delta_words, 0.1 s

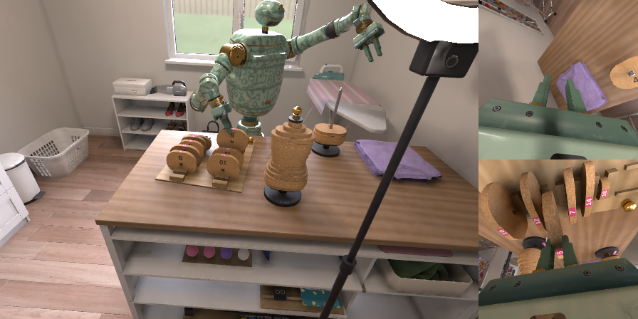R -18 468 979, 45 88 -14, 17 7 98, 15. L 579 157 1106, 23 70 -68, -41 70 58, 29. Base. Camera 1443, 2 53 85, 100 -5 0

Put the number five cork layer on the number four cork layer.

R right 26 up 46 away 6 tipnear 5 ccw 1 tipleft 1 close 8 L right 1 B500500500
